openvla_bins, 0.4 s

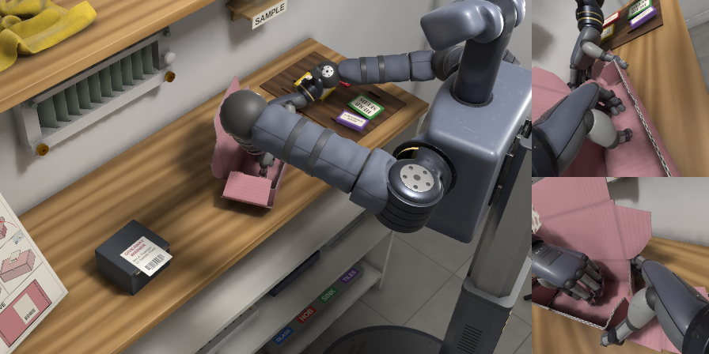R 16 -100 2049, -21 97 -12, -97 -19 14, 96, tips 14 -20 117, 20 123 111, 4 117 118, -12 120 114, -28 116 93. L 2 -23 1998, -5 71 70, -26 67 -69, 33, tips 15 -21 124, 21 -69 125, 4 -69 125, -13 -70 121, -27 -71 109. Base. Camera 2268, 5 -71 -70

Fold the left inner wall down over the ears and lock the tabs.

128 128 128 128 128 128 255 128 132 130 128 125 130 127 124 130 128 125 129 128 125 130 128 128 128 128 128 128 32 129 126 128 129 128 128 128 128 128 128 128 128 128 128 128 128 128 128
